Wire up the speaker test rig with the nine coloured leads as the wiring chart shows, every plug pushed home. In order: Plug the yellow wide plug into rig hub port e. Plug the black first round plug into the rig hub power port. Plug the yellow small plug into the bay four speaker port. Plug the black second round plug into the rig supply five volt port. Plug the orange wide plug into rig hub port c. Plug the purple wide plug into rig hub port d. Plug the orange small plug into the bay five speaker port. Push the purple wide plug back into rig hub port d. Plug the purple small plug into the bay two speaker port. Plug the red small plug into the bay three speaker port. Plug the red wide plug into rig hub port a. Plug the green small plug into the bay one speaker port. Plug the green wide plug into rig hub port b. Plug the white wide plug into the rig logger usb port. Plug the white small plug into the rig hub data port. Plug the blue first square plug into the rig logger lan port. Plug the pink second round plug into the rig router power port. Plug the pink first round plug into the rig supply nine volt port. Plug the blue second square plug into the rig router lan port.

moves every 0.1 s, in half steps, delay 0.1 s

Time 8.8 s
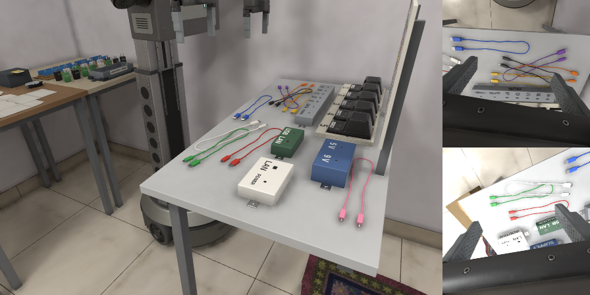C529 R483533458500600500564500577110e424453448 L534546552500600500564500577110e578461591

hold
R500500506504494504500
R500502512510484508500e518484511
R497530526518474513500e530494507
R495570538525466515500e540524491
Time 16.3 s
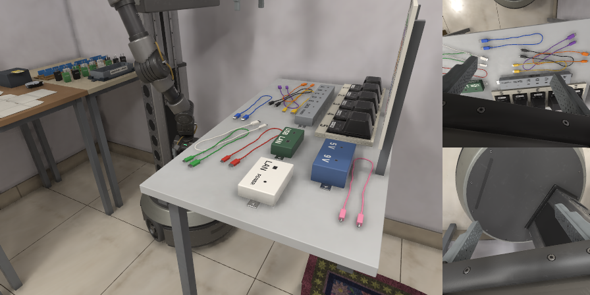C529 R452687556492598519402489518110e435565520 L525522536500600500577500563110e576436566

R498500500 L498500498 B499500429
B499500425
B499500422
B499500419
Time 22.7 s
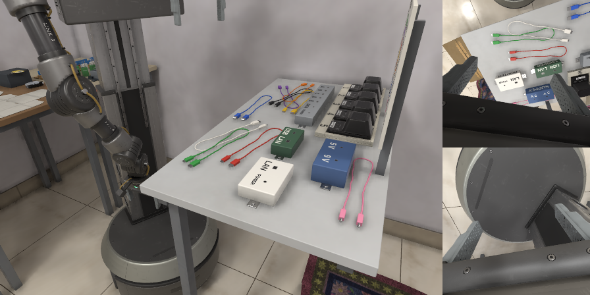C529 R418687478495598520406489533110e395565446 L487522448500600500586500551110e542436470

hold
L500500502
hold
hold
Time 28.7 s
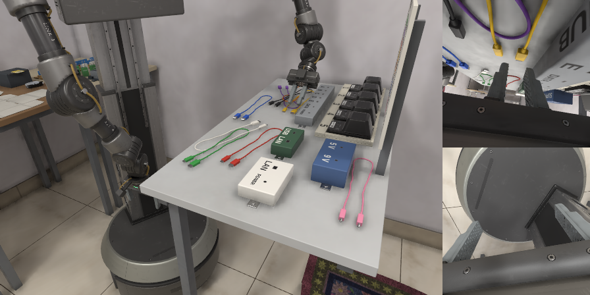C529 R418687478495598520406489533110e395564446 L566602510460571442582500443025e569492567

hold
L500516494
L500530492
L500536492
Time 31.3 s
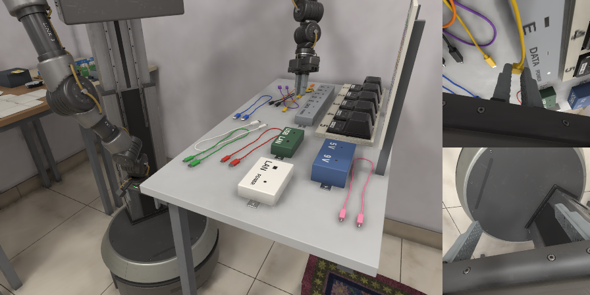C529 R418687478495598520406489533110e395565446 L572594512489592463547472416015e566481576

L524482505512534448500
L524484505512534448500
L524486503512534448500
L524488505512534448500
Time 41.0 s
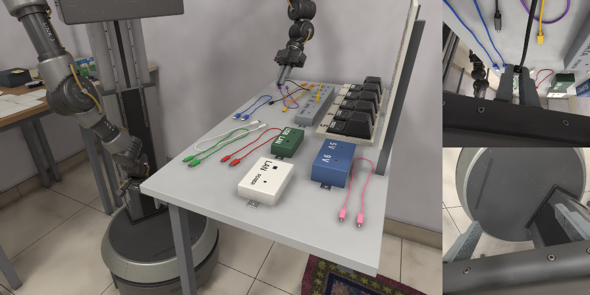C529 R418687478495598520406489533110e395565446 L555583525461582458560487421010e561473585

L513442464508536452500
L515458459508536450500
L516468453508536450500
L516478447508534450500
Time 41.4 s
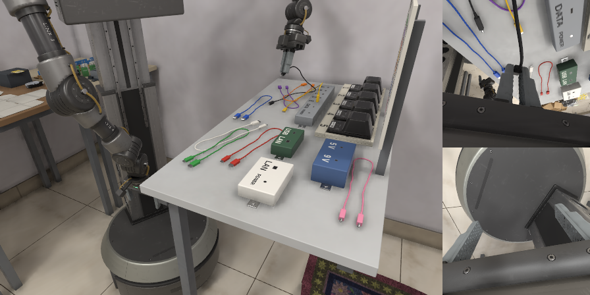C529 R418687478495598520406489533110e395565446 L557574519479593468536477410010e559469587

L518486445506534452500
L520492443506534452500
L520496443508534450500
L520502443508534450500
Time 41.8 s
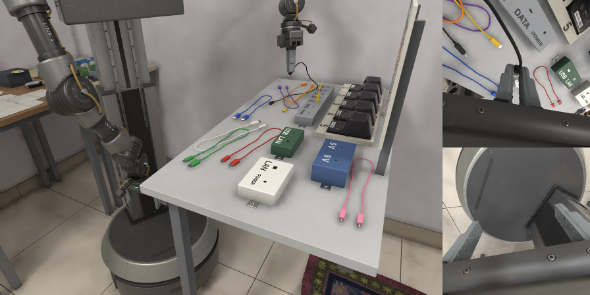C529 R418687478495598520406489533110e395565446 L562572507507597476502475403010e565476578

L522504443506534450500
L524512443506534450500
L524518445506534450500
L526534449506534450500e516550435
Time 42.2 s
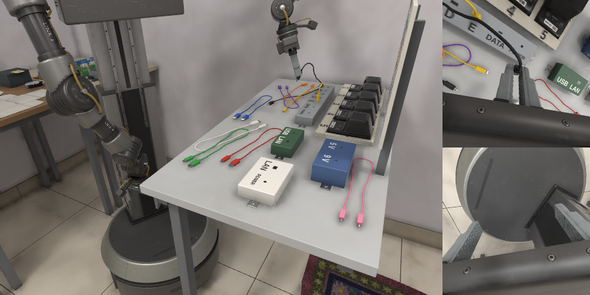C529 R418687478495598520406489533110e395565446 L566573496533591475472484405010e570486565

L526548455506534452500
L525560465505528460500
L523568479505520470500e486554507
L520566489503512480500e481554517
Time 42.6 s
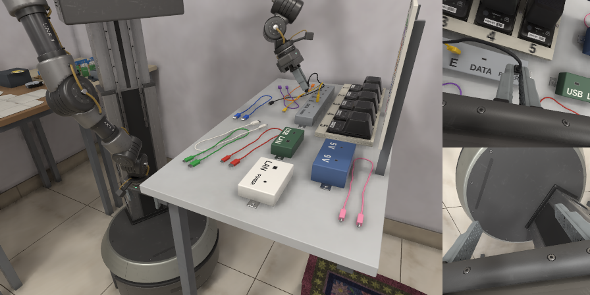C529 R418687478495598520406489533110e395565446 L571583488550582471453497412010e571493558

L518558495e483544515
L512540496
L506520498
hold
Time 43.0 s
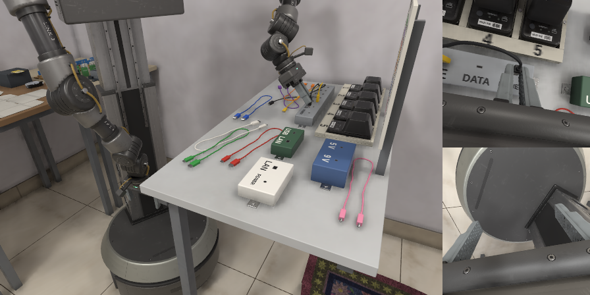C529 R418687478495598520406489533110e395564446 L574593487554578469450501413010e569502560

hold
hold
hold
L500502500
L500506498
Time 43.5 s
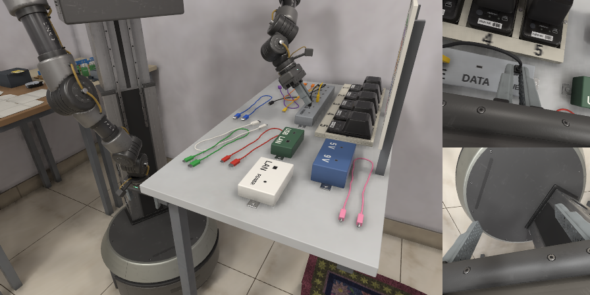C529 R418687478495598520406489533110e395564446 L574593487554578469450500413010e568502560

L500510498498500498500
L498512500
L500512502
L500510500
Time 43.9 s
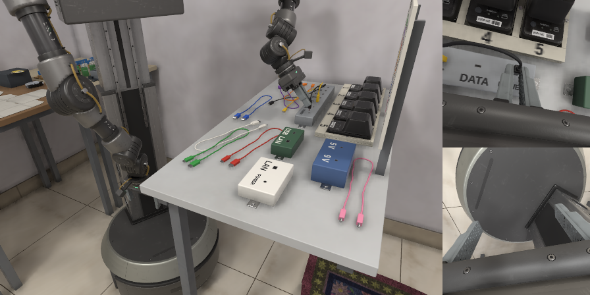C529 R418687478495598520406489533110e395564446 L574595487554578469450500413010e568504560

L500512500
L500512500
L500512500
L500512500
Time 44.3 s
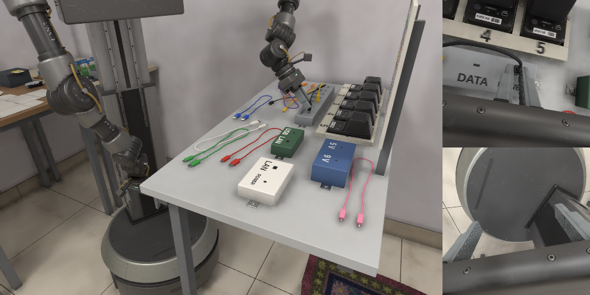C529 R418687478495598520406489533110e395564446 L574597487555578468450500413010e568505560

L500516500
L500518500
L500520500
L500524500
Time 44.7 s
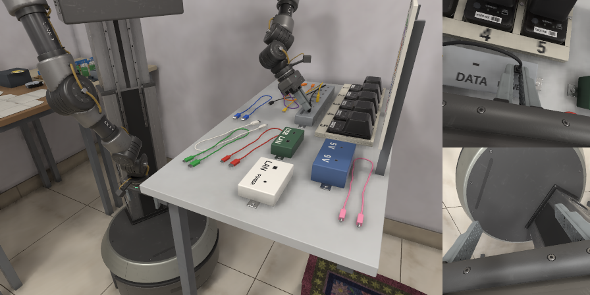C529 R418687478495598520406489533110e395564446 L574598487556577468450500413010e567507559

L500526500
L502502500500500500500
L502502500502500502500
hold
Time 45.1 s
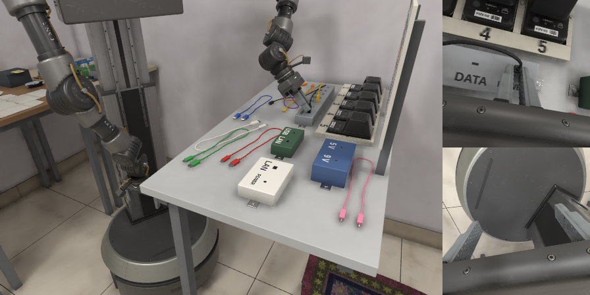C529 R418687478495598520406489533110e395564446 L574599487555577469450500413010e567507559

hold
hold
hold
L500500500500502502500
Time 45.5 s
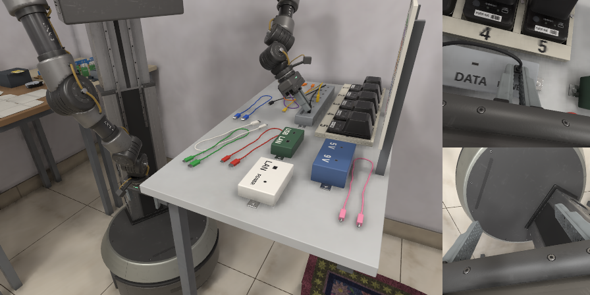C529 R418687478495598520406489533110e395564446 L574599487555577469450500413010e567507559

L500498500
hold
hold
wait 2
L500498500500498500510
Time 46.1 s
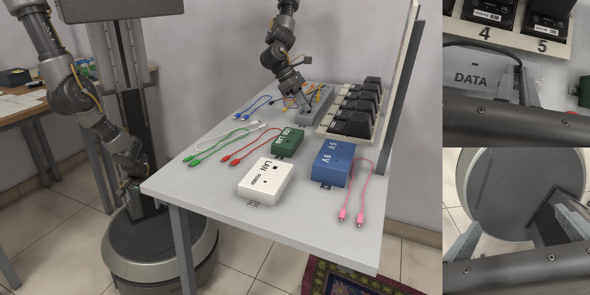C529 R418687478495598520406489533110e395564446 L574599487554578468449500414010e567506560

hold
hold
hold
L494484502
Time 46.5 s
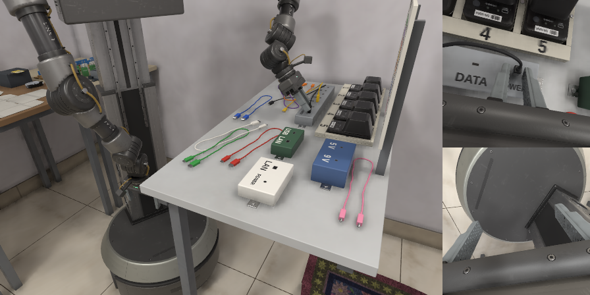C529 R418687478495598520406489533110e395564446 L574599487554578469450500413020e567506559

L488458508500498502500
L484438509498494508500
L480432511493486518500
L479434515493480524500
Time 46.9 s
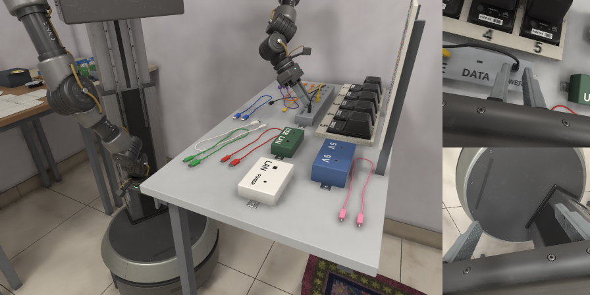C529 R418687478495598520406489533110e395564446 L571589488551580469454495411020e569500562

L481438519493476530500
L483442525491470536500
L481448529491464542503
L481458533490460546500
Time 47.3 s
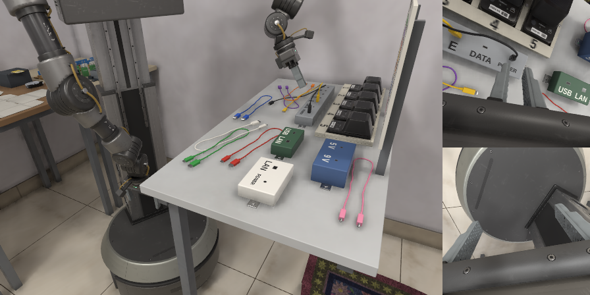C529 R418687478495598520406489533110e395564446 L567578492540587471470482406020e570493563

L483468533490462546500
L483476531488462546500
L485482531486462546500
L485490531486462546500
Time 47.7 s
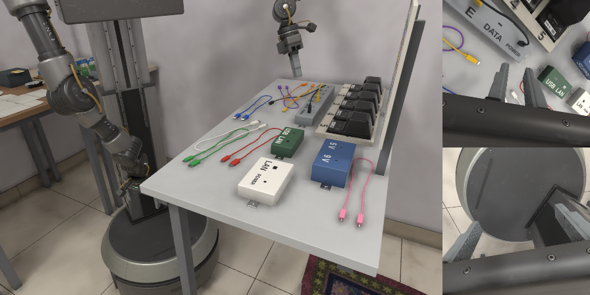C529 R418687478495598520406489533110e395564446 L563572499517594471506470405023e568480573

L487494532486462546500
L487498530488464546500
L489504530488464546500
L491510528486464546500e483476529
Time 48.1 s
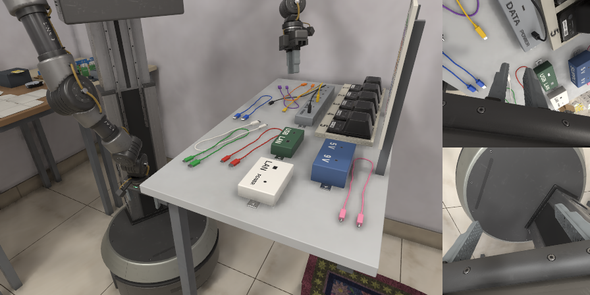C529 R418687478495598520406489533110e395564446 L561572505497594465539469413023e563472581

L491514528486464544500e483486525
L491518526486464544500
L491528526486462544500
L493536522486462546500
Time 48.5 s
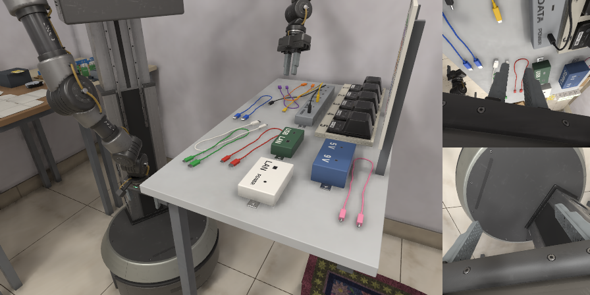C529 R418687478495598520406489533110e395564446 L559575509482587455564476427023e561470584

L495548518486462544500
L495564516486464544500
L498580514489468538500
L498588508493478526500
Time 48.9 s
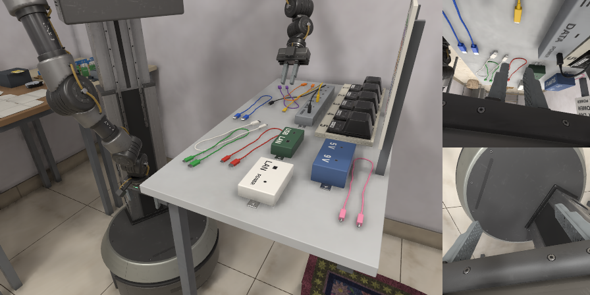C529 R418687478495598520406489533110e395564446 L558585513470575441585493448023e563474582

L498584504496488514500
L498568500
L500548500
hold
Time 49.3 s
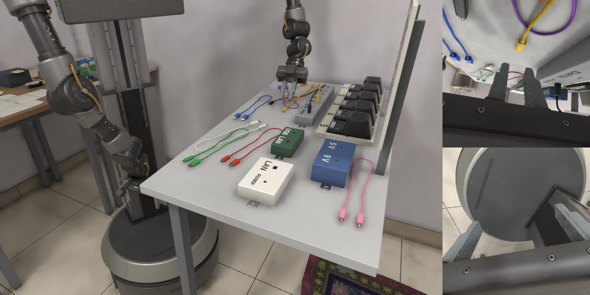C529 R418687478495598520406489533110e395564446 L558600513468570437589500454023e566488575

L500506500
hold
hold
L500514500502502500500
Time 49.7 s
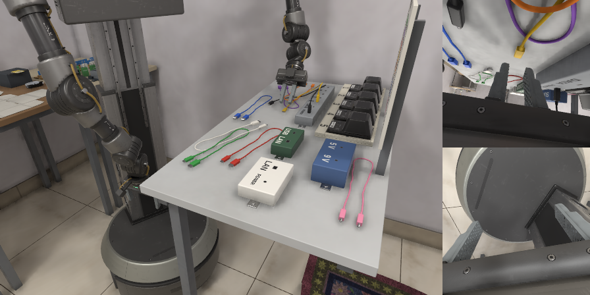C529 R418687478495598520406489533110e395564446 L558602513468571437589500455023e566490573

L498530500
L498536500
L498530500500502500500
L500516500
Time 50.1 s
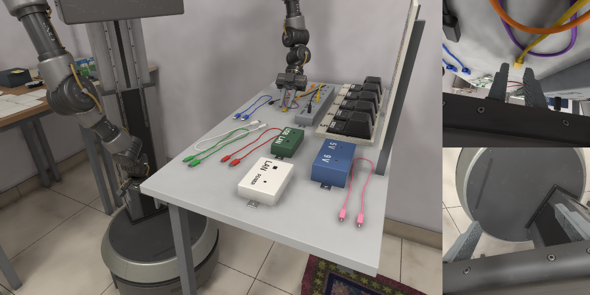C529 R418687478495598520406489533110e395564446 L558608513467571438588500453023e566495571

hold
hold
L498500500500500500477
hold
hold
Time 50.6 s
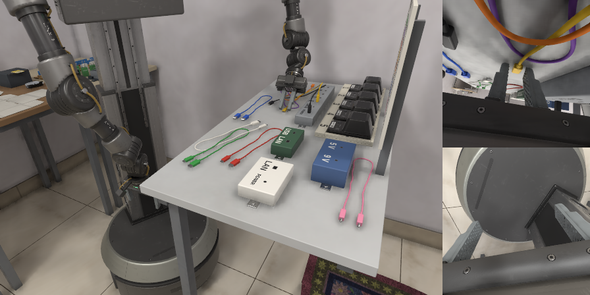C529 R418687478495598520406489533110e395564446 L558609513467571438588500453023e566496570

L500500500
hold
hold
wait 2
L500470500
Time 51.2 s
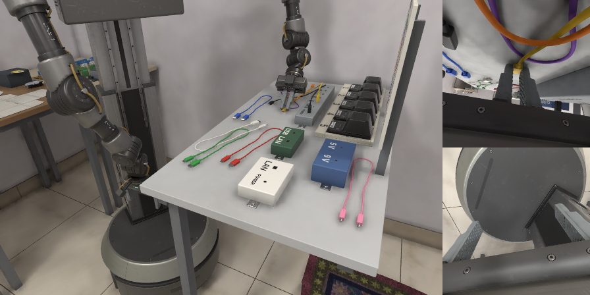C529 R418687478495598520406489533110e395564446 L558609513467571438588500453012e566496570

L502438498502502496500
L504408498504508488500
L502396496507516478500
L508392494509526468500
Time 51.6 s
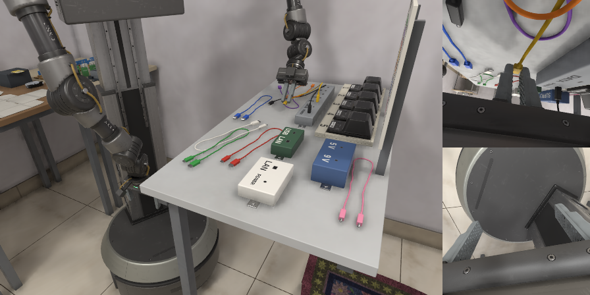C529 R418687478495598520406489533110e395564446 L559596513469574440587496450012e565482577

L514398491511532460500
L523416485512534456500
L527432481514536454500
L531446477514536454500
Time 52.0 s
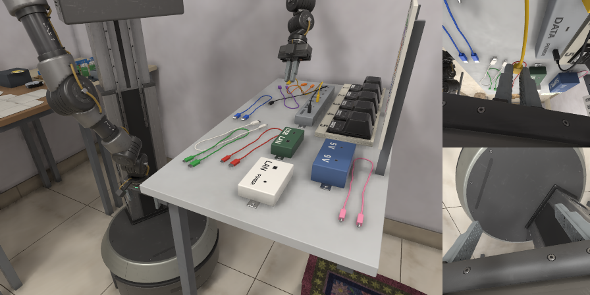C529 R418687478495598520406489533110e395564446 L562578511479585451571479433012e561470584

L535454473514536454500
L537462469514534454500
L539468467514534454500
L543474466514534452500
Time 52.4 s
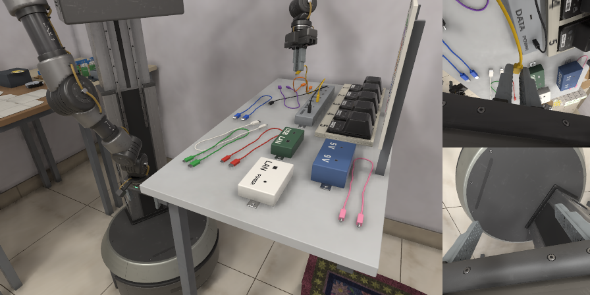C529 R418687478495598520406489533110e395564446 L569569506497593463545468416012e562470582

L543478466514534452500
L543484464512534454500
L543488462512534454500
L545494462514534454500
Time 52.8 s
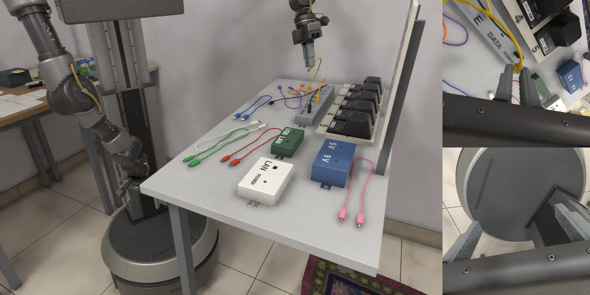C529 R418687478495598520406489533110e395564446 L576565500516594469517466407012e565474578

L545500462514534452500
L545510464514534452500
L545520464512534454500
L545536464512534454500
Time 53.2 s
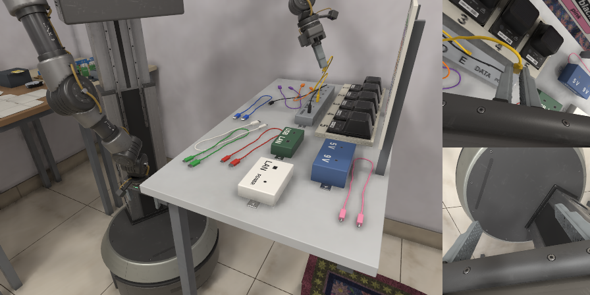C529 R418687478495598520406489533110e395564446 L586566492540587471481477405012e569483569

L543552464512534454500e505538474
L541576467512532456500e503548476
L541590473509526462500e499558474
L535598483505518474500e497564472
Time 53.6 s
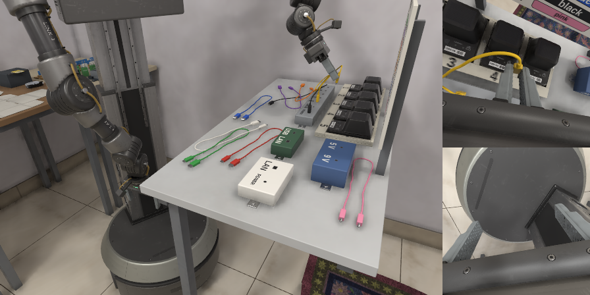C529 R418687478495598520406489533110e395564446 L594575485555577468458492410012e570489565

L528594489503510484500
L520576491
L512556494
L504530498
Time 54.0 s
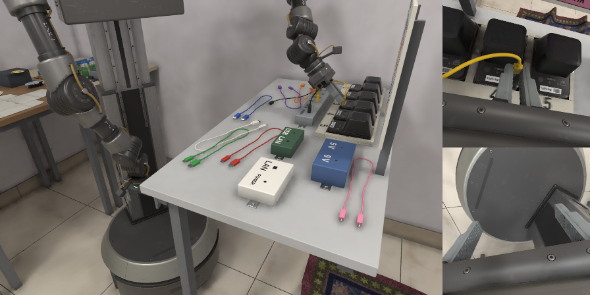C529 R418687478495598520406489533110e395564446 L601594482562571465450501413012e569502558

L500514500
hold
hold
hold
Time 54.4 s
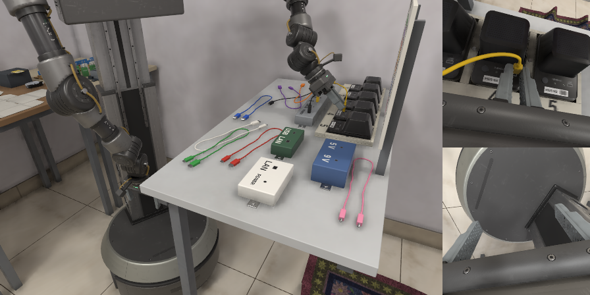C529 R418687478495598520406489533110e395564446 L601596482562571465450501413012e569504557

L500502500498502498500
L500506500496502496500
L498508500494500496500
L500510500496500496500
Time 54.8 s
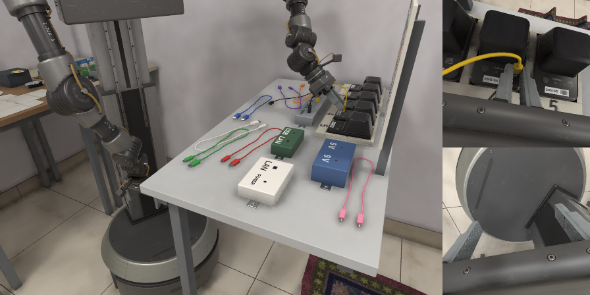C529 R418687478495598520406489533110e395564446 L601597482562569464450500414012e569505557

L500510500
L500512500
L500510500
L500510500
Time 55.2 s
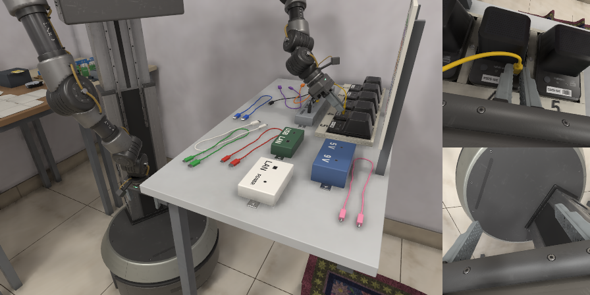C529 R418687478495598520406489533110e395564446 L601599482563568463450500414012e568506557

L500512500
L500516500
L500520500
L500522500
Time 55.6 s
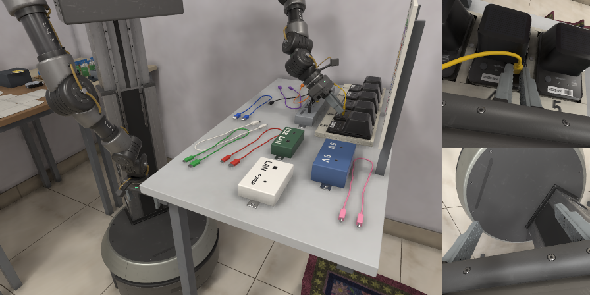C529 R418687478495598520406489533110e395564446 L601600482564567463450500413012e568508556

L500524500
L500524500
L502502500500500502500
L502504500502500502500
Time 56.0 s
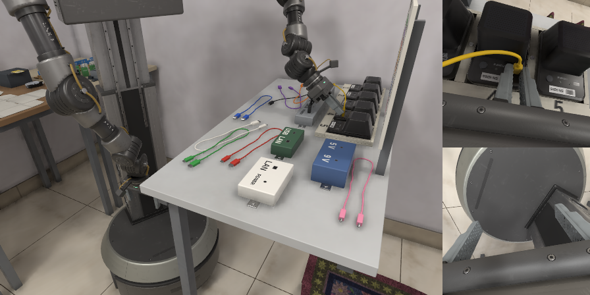C529 R417687478496598520406489533110e395564446 L601601482565566462450500413012e568509556

hold
hold
hold
hold
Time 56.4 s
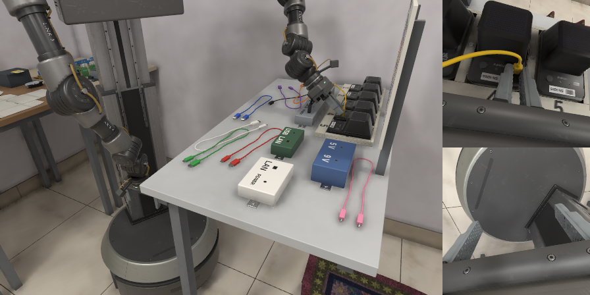C529 R418687478495598520406489533110e395564446 L601601482564567463450500413012e568508556

L500502500502500502500
hold
hold
hold
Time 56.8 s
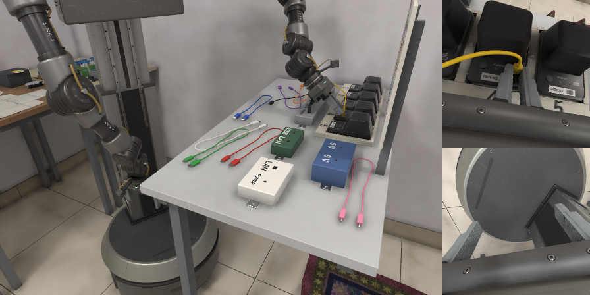C529 R418687478495598520406489533110e395564446 L601601482564568463450500413012e568508556

L500502500500500500510
hold
hold
hold
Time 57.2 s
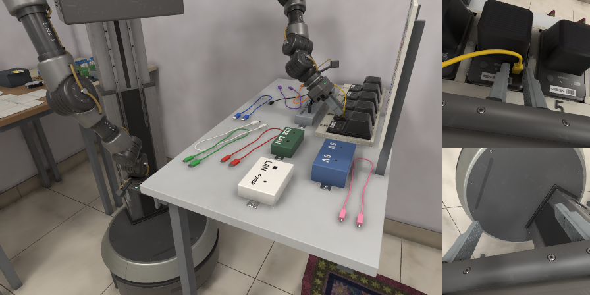C529 R418687478495598520406489533110e395564446 L601601482564568463450500413022e568508556

L494484502
L486458507
L477428515500498506500
L467408521498492514500
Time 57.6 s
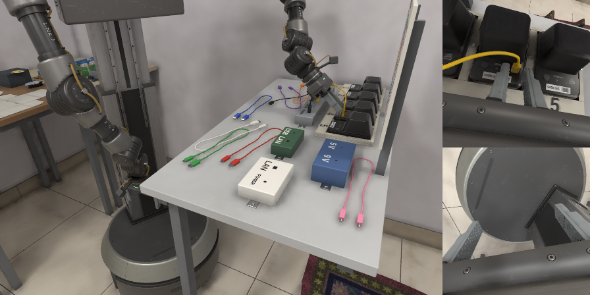C529 R418687478495598520406489533110e395564446 L598594484563569463450499413022e569503560

L459402529495484526500
L449406536495478536500
L446420546494474544500
L444442554494470548500
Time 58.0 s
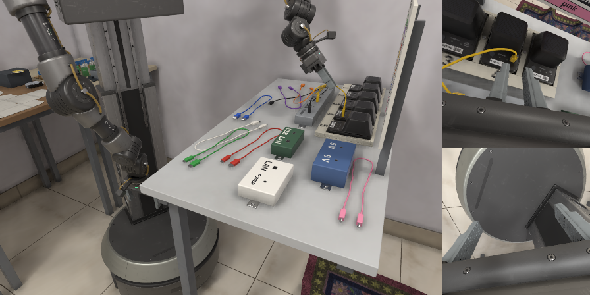C529 R418687478495598520406489533110e395564446 L589576490551579467463486408022e569487568

L446466562494468550500
L444484564494468552500
L444496566494468552500
L442504564494468552500
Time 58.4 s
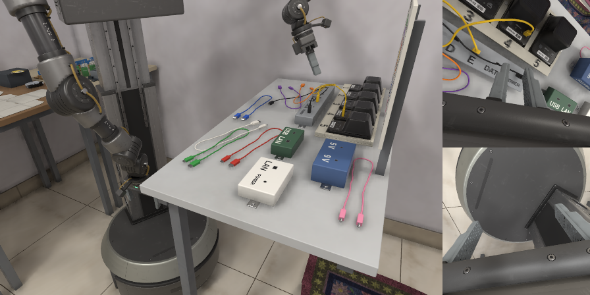C529 R418687478495598520406489533110e395564446 L580572500533590471486474404022e567480574

L442512566494468552500
L444518564492468552500
L446522564492468552500
L446526562492470552500
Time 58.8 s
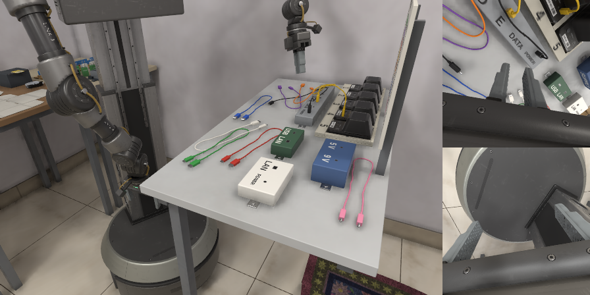C529 R418687478495598520406489533110e395564446 L567575514504595470520470407022e562469583

L448528562492470552500e483482523
L450530558492468552500e487492518
L454532554492468550500
L456536550492470550500
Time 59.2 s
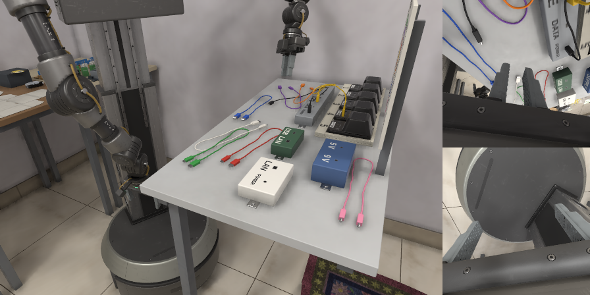C529 R418687478495598520406489533110e395564446 L557580525479590463549477416022e559467587

L460542545490470550500
L467548535492470550500
L473558527492472546500
L481568517495474540500
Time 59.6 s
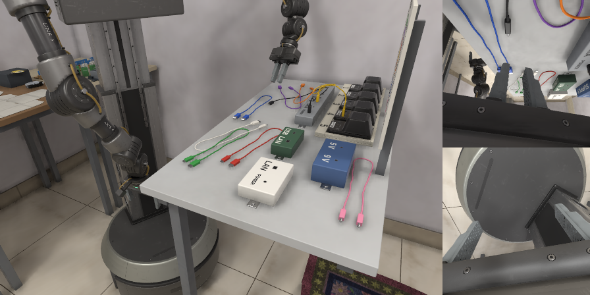C529 R418687478495598520406489533110e395564446 L551588532461579453568490427022e561471585

L488570512495482528500
L494560506498492514500
L496540502
L498520500
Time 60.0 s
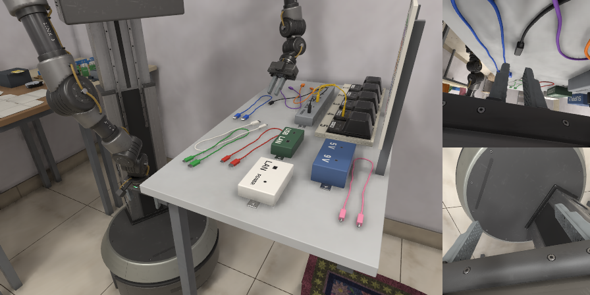C529 R418687478495598520406489533110e395564446 L549601534453570446576501435022e565485578

hold
hold
hold
L500514498
L498526498500498500500
